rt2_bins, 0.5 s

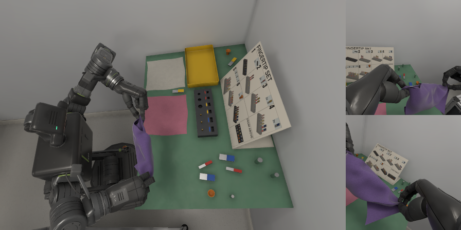R 480 -256 282, 24 28 -93, 97 2 25, 0, tips 16 42 122, 23 56 124, 6 56 124, -10 42 56, -22 42 51. L 506 -54 331, -2 -72 -70, -98 14 -12, 0, tips 15 -39 126, 16 -53 126, 6 -45 63, -10 -43 56, -22 -42 51. Base. Camera 641 -347 846, -4 46 -89, 97 -20 -14

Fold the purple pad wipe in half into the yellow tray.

0 130 137 118 137 134 123 151 127 101 133 129 147 131 129 147 130 128 127 133 128 127 132 128 128 128 128 128 128 255 128 128 128 128 128 128 128 128 128 128 128 128 128 128 128 128 128 128
